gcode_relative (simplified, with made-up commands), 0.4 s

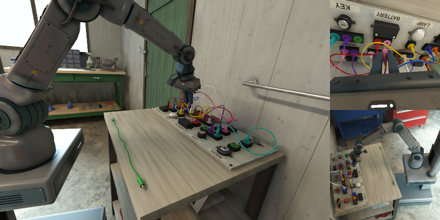R 668 108 145, 33 26 -91, -53 85 5, 11. Base. Camera 386 -521 318, 24 92 -31, 97 -23 7

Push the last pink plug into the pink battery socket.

G91 G1 X35.4 Y33.9 Z-41.4 A5.4 B-12.1 C1.6 S0.4
